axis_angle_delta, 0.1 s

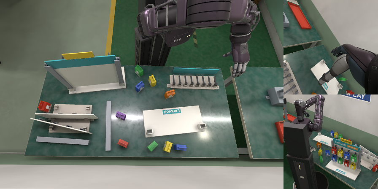R 351 103 393, 0 0 -100, 100 0 0, 81, tips 13 -10 103, 18 89 104, 3 90 105, -11 90 102, -24 88 86. Base. Camera 485 -410 920, -30 18 -94, 42 91 4

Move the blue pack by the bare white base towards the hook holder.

position: 0.6 -0.9 -0.6; rotation: -0.26 -0.33 0.90 1.1; gripper: 7.9; thumb: 0.0 0.7 0.1; index: 0.0 -0.8 0.1; middle: 0.0 -0.8 0.0; ring: 0.0 -0.8 0.0; little: 0.0 -0.6 0.3
base: 0.0 0.0 0.0
